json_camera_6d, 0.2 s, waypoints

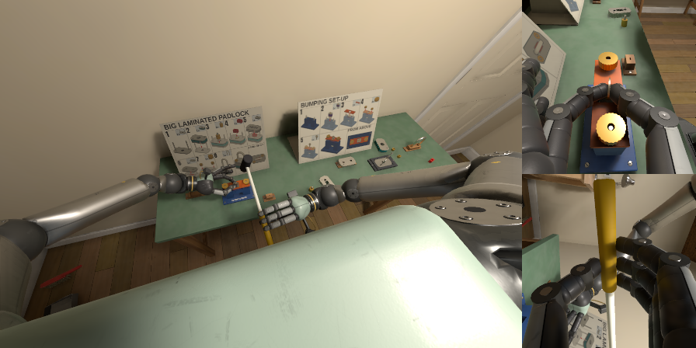R 14 146 544, -93 31 -20, 8 -35 -93, 12, tips 0 -16 145, 23 15 146, 0 14 146, -23 13 146. L -117 43 732, 91 3 42, 18 86 -47, 0, tips 0 8 144, 23 -78 145, 0 -6 146, -23 -77 145. Base. Head -16 58. Camera 1600, 0 -52 -85
{"right": {"position": [0.014, 0.146, 0.544], "rotation": [0.362, 0.883, -0.297, 0.079, -0.347, -0.934], "gripper": 0.012, "thumb": [0.000, -0.016, 0.145], "index": [0.023, 0.015, 0.146], "middle": [0.000, 0.014, 0.146], "ring": [-0.023, 0.013, 0.146]}, "left": {"position": [-0.117, 0.043, 0.732], "rotation": [0.374, -0.508, -0.776, 0.184, 0.861, -0.475], "gripper": 0.000, "thumb": [0.000, 0.008, 0.144], "index": [0.023, -0.078, 0.145], "middle": [0.000, -0.006, 0.146], "ring": [-0.023, -0.077, 0.145]}, "base": [0.000, 0.000, 0.000], "head": [-0.286, 1.021]}

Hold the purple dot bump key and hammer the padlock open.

{"right": {"position": [-0.023, 0.166, 0.572], "rotation": [0.382, 0.847, -0.371, 0.057, -0.422, -0.905], "gripper": 0.000, "thumb": [0.000, 0.005, 0.134], "index": [0.023, 0.003, 0.142], "middle": [0.000, 0.001, 0.140], "ring": [-0.023, 0.003, 0.142]}, "left": {"position": [-0.118, 0.042, 0.732], "rotation": [0.378, -0.505, -0.776, 0.175, 0.862, -0.476], "gripper": 0.000, "thumb": [0.000, -0.004, 0.139], "index": [0.023, -0.077, 0.145], "middle": [0.000, 0.013, 0.136], "ring": [-0.023, -0.078, 0.146]}, "base": [0.000, 0.000, 0.000], "head": [-0.284, 1.019]}
